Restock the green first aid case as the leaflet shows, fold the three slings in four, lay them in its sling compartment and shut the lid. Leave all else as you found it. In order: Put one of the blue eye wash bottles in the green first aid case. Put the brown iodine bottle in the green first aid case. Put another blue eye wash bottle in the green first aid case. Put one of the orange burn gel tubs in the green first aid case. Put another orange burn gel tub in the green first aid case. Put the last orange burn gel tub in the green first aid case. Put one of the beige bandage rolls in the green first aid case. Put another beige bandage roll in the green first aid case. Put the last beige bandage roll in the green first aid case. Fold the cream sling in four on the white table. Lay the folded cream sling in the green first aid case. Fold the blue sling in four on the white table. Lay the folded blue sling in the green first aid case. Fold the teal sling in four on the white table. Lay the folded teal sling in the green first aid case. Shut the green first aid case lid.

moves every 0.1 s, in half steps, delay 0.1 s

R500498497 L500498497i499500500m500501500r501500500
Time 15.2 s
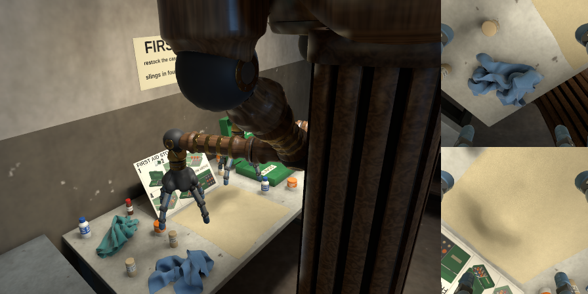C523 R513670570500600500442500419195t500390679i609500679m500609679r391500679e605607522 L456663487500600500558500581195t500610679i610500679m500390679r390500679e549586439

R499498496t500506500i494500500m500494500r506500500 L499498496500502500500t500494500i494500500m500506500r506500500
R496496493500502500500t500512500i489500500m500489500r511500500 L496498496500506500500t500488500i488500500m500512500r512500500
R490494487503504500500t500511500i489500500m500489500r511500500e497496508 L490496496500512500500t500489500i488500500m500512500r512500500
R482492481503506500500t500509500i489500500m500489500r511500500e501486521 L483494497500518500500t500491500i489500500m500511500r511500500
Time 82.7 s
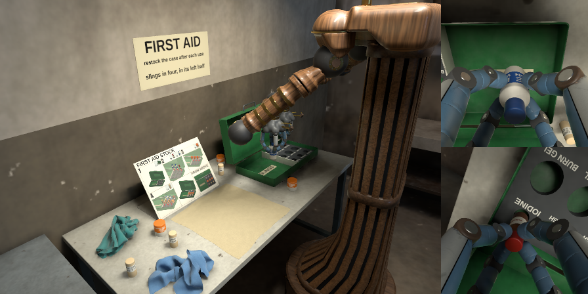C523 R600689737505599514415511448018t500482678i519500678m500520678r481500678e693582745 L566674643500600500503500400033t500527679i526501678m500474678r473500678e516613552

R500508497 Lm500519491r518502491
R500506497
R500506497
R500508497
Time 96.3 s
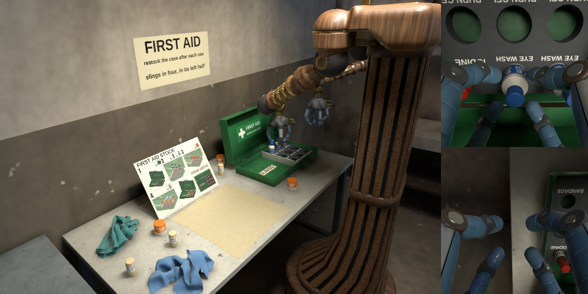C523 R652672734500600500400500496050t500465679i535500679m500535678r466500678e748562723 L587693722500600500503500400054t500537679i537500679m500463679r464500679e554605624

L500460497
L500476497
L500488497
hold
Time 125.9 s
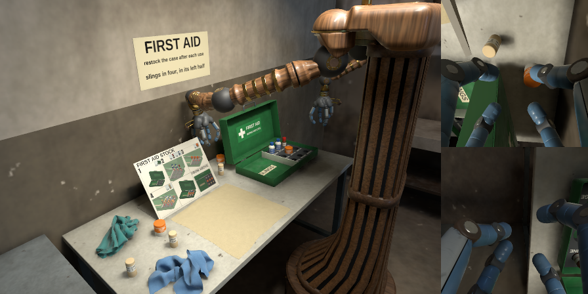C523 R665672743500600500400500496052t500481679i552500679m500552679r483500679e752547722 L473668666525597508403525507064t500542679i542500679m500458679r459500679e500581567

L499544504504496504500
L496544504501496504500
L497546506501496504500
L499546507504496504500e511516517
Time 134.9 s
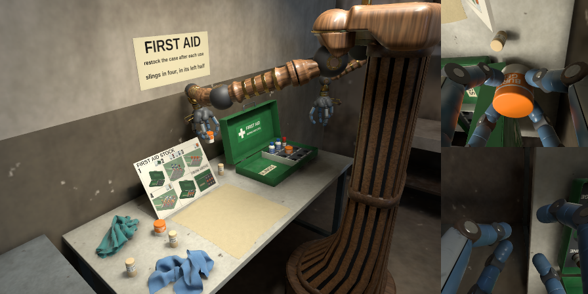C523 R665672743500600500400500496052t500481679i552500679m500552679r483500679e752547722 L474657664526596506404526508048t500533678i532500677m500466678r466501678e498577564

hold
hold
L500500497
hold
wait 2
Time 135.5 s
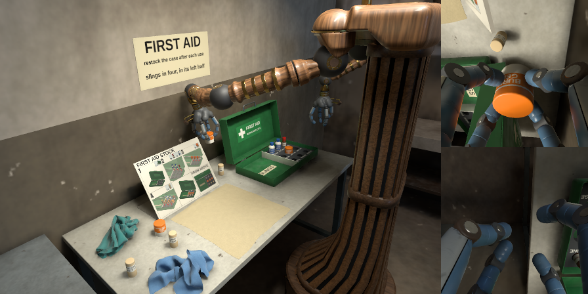C523 R665672743500600500400500496052t500481679i552500679m500552679r483500679e752547721 L474658664526596505404526508048t500533678i532500677m500466678r466501678e498577565

L500494494500498500500
L499488490500494503500
L499480484500490506500
L499472482499486507500
L499466479497482508500
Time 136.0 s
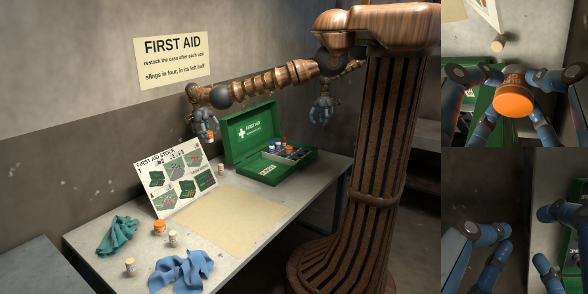C523 R665672743500600500400500496052t500481679i552500679m500552679r483500679e752547722 L474656663524597506403524504048t500533678i532500677m500466678r466500678e497576562

L497462477497480508500e489478474
L499460476497478508500
L499460476497478508500
L500470475497478508500
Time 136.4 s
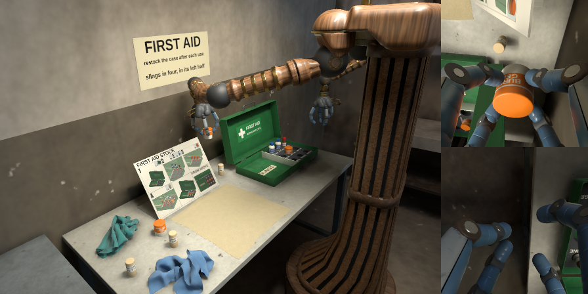C523 R665672743500600500400500496052t500481679i552500679m500552679r483500679e752547721 L473648658516598507402516488048t500533678i532500677m500466678r466500678e495572554

L507480473496478507500
L516494470496478504500
L521506468497478503500t500486493i485501494r519498492
L524512468497478503500e502508473
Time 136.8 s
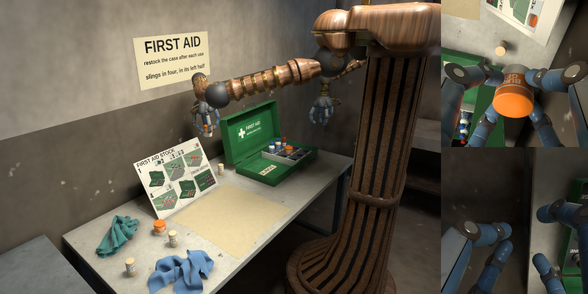C523 R665672743500600500400500496052t500481679i552500679m500552679r483500679e752547722 L474644653509599507405510470048t500533678i532500677m500466678r466501678e494571547

L527512468497476500500e502506476
L526512469497476500500
L524512468496476501500
L527512468496476501500
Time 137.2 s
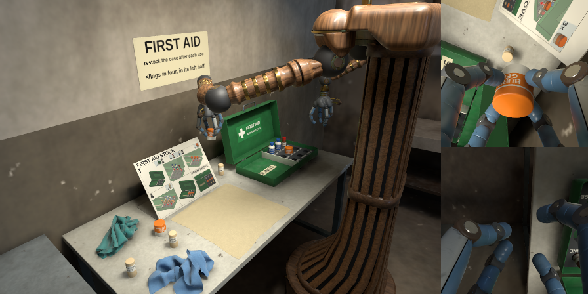C523 R665672743500600500400500496052t500481679i552500679m500552679r483500679e752547722 L479646647506600506411508455048t500533678i532500678m500466678r466500678e495573539

L527512468497478503500
L528512472499478501500
L531514475500476500500
L537514480503476500500
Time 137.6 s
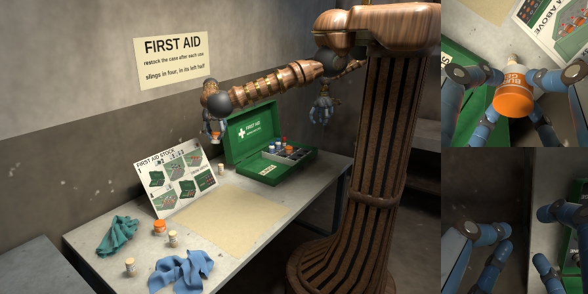C523 R665672743500600500400500496052t500481679i552500679m500552679r483500679e752547722 L486650640503600505422505438048t500533678i532500678m500466678r466500678e496577533

L540514483506478500500e511524475
L544514488508478500500e513526476
L544516488507478501500
L541514488507478501500
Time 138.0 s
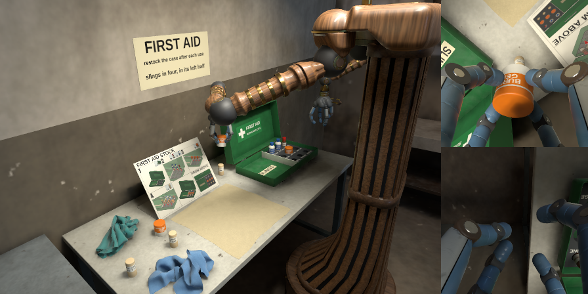C523 R665672743500600500400500496052t500481679i552500679m500552679r483500679e752547722 L494654637501600509435508425048t500533678i532500678m500466678r466500678e499583526

L541514488507478499500
L543516489507478499500
L544516488507476501500
L544516488507476501500
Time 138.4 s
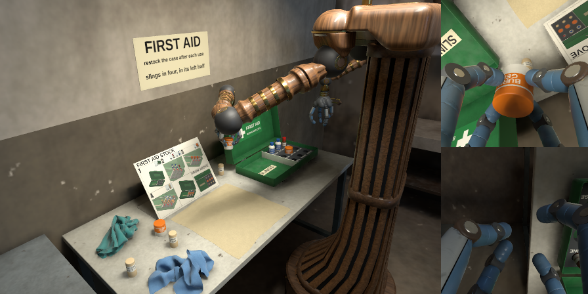C523 R665672743500600500400500496052t500481679i552500679m500552679r483500679e752547722 L504657636499599514449512415048t500533678i532500678m500466678r466500678e504591521

L543516486507478501500
L541514488507478501500
L541514488506478500500e523530486
L540512489506480500500e521528487
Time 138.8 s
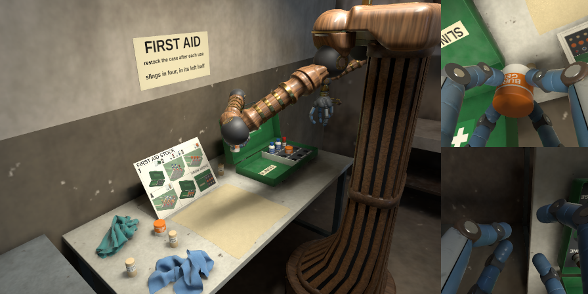C523 R665672743500600500400500496052t500481679i552500679m500552679r483500679e752547722 L513661634494598519465516408048t500533678i532500678m500466678r466500678e510599516

L533512490506482500500e521528490
L524508493503488500500
L514504494503494500500
L506500494
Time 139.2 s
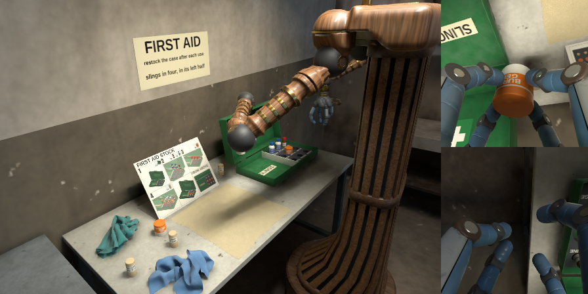C523 R665672743500600500400500496052t500481679i552500679m500552679r483500679e752547722 L520664633491597522478519404048t500533678i532500678m500466678r466500678e514605514

hold
hold
hold
L507500501500498500500
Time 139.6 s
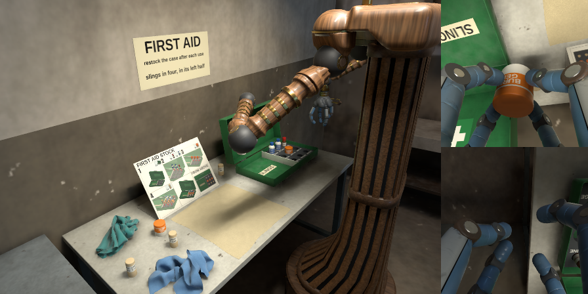C523 R665672743500600500400500496052t500481679i552500679m500552679r483500679e752547722 L521664632491597522479520404048t500533678i532500678m500466678r466500678e515605513

L517500509
L530502519
L541504527500498500500
L554506534500498497500
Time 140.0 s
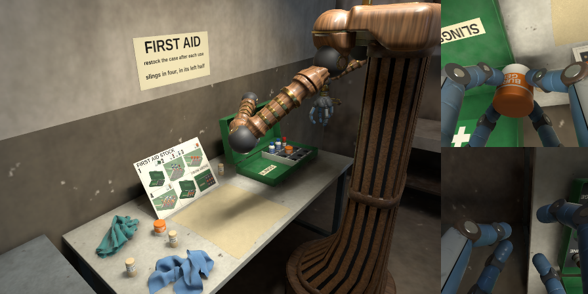C523 R665672743500600500400500496052t500481679i552500679m500552679r483500679e752547722 L525665636490597522480520404048t500533678i532500678m500466678r466500678e515607517

L559506537500498497500
L561506539i485500493m497518492r519499491
L561506539501496499500
L563506539
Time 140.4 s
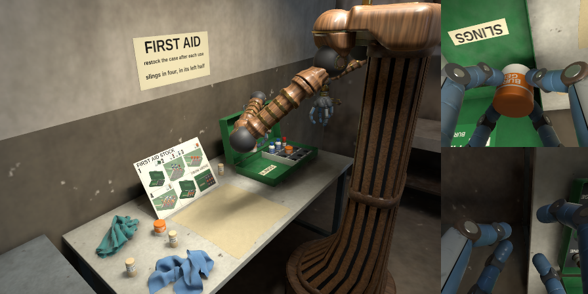C523 R665672743500600500400500496052t500481679i552500679m500552679r483500679e752547722 L538666645492597522482520404048t500533678i532500678m500466678r466500678e516612529

L562506540501498499500e511518565
L562508540500498497500
L561508539500498497500
L562506537501498499500
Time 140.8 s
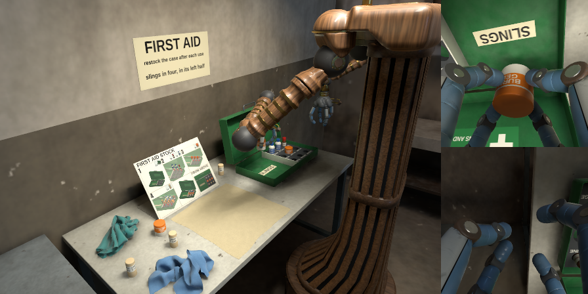C523 R665672743500600500400500496052t500481679i552500679m500552679r483500679e752547722 L550668654493597521484520403048t500533678i532500677m500466678r466500678e519617542

L562506537501496499500
L562506540
L562506540501498499500
L561506539501498499500e525510562
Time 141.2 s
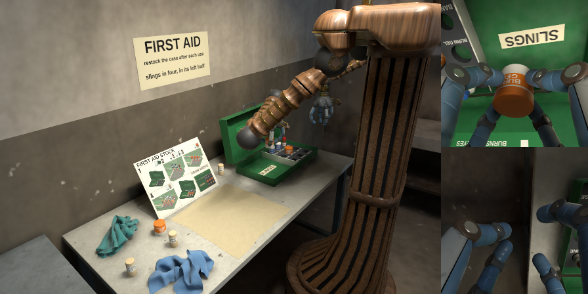C523 R665672743500600500400500496052t500481679i552500679m500552679r483500679e752547722 L565670665493598521487520403048t500533678i532500677m500466678r466500678e525622556

L561506539501498499500e525506562
L561506539501498499500e529508561
L562506540501496499500e534508560
L563506539e532506558
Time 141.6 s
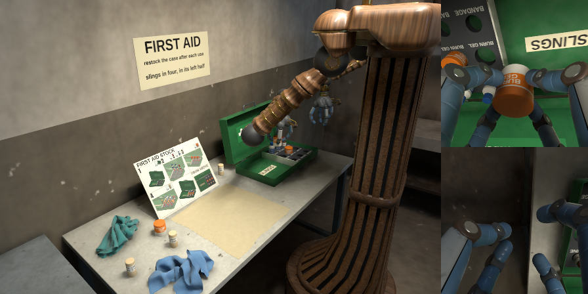C523 R665672743500600500400500496052t500481679i552500679m500552679r483500679e752547722 L579672674494598520489520403048t500533678i532500677m500466678r466500678e530624570

L561506539503498497500e532504555
L558506541e534500557
L556506543501498499500e534496560
L552504550e534492562
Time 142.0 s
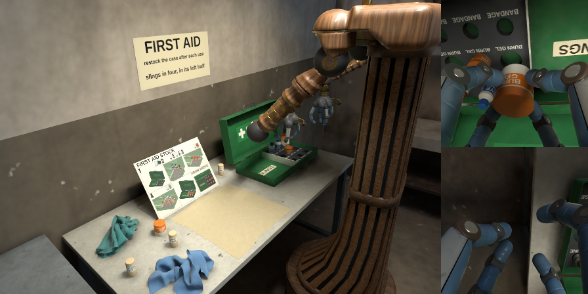C523 R665672743500600500400500496052t500481679i552500679m500552679r483500679e752547722 L591674683495598520491520402048t500533678i532500677m500466678r466500678e538625583

L546504555e532488564
L545504557e531484562
L545504557e534482560
L543504555e535480558
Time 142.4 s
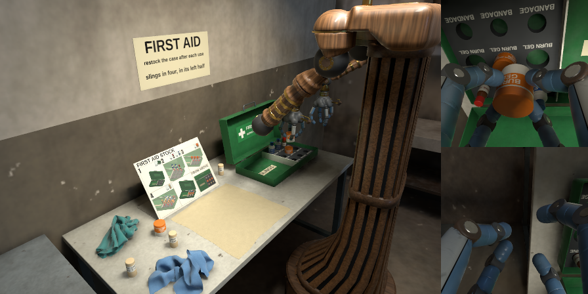C523 R665672743500600500400500496052t500481679i552500679m500552679r483500679e752547722 L603676697495598520492519402048t500533678i532500677m500466678r466500678e545622598

L542504557e536478560
L543504558e539476557
L542506557t501486493i486501494m498518492e541476555
L534516554e541478547
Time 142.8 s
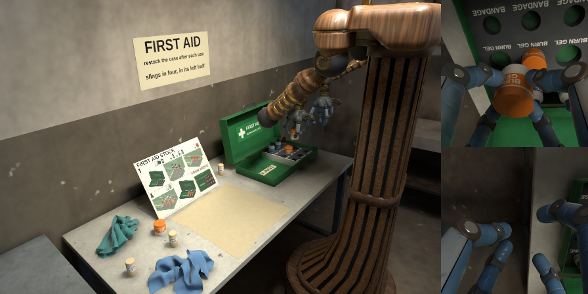C523 R665672743500600500400500496052t500481679i552500679m500552679r483500679e752547722 L613678711495598520492519402048t500533678i532500677m500466678r466500678e553617611

L525530548e539486537
L508546534e530496521
L494560520e521506504
L490562510e517510497
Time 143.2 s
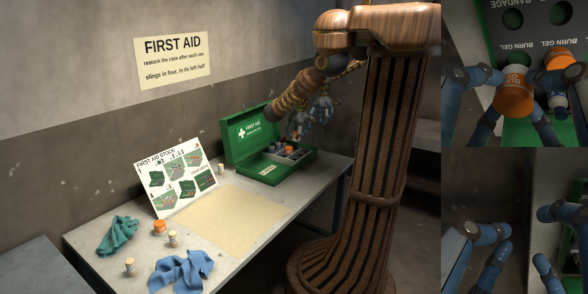C523 R665672743500600500400500496052t500481679i552500679m500552679r483500679e752547722 L617687721495598520492519402048t500533678i532500677m500466678r466500678e562614620

L493554501
L496538499
L497522497
L499508496
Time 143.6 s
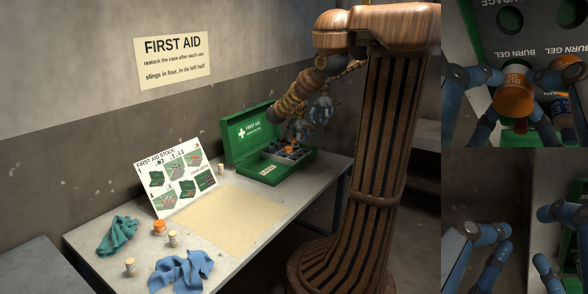C523 R665672743500600500400500496052t500481679i552500679m500552679r483500679e752547722 L616697722495598520492520402048t500533678i532500677m500466678r466500678e565617619

hold
hold
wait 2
L501498499
L501502499
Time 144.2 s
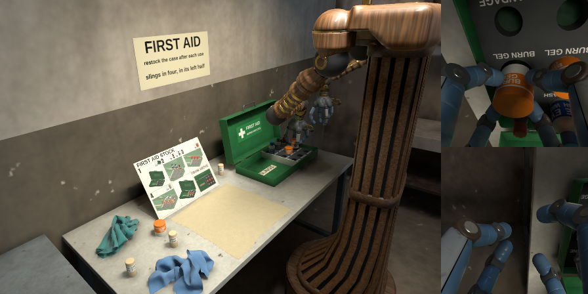C523 R665672743500600500400500496052t500481679i552500679m500552679r483500679e752547722 L616698722495598521492520402048t500533678i532500677m500466678r466500678e565617618

L500504500
L500506500
L500506497
L501506496
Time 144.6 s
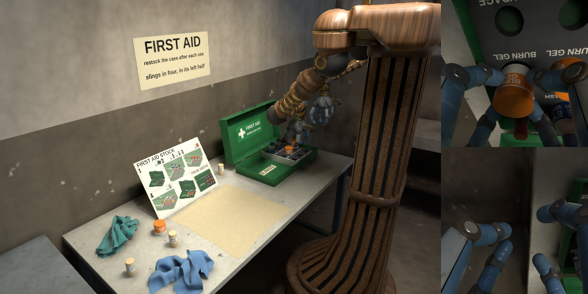C523 R665672743500600500400500496052t500481679i552500679m500552679r483500679e752547722 L616700722495598521492520402048t500533678i532500677m500466678r466500678e566617619

L500506497
L500506497
L500508497
L501508496
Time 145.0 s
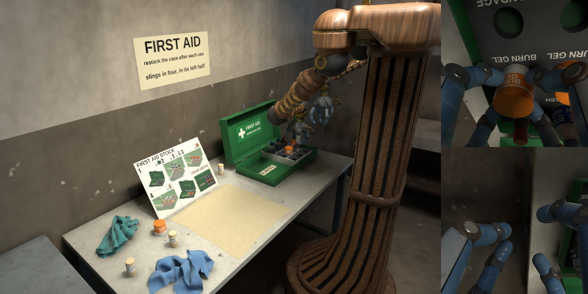C523 R665672743500600500400500496052t500481679i552500679m500552679r483500679e752547722 L616702722495598521492520402048t500533678i532500677m500466678r466500678e566618618

L501506496
L500506497
L500506497
hold
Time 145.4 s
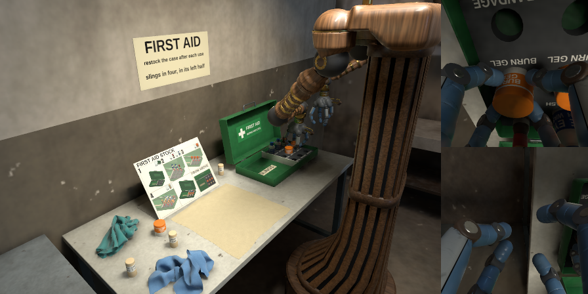C523 R665672743500600500400500496052t500481679i552500679m500552679r483500679e752547722 L616704722495598521492520402048t500533678i532500677m500466678r466500678e567619618

hold
hold
L500498497t500493497i493501498m500510497r510499496
Lt500499500i499500500m500501500r501500500
Lt500501500i501500500m500499500r499500500
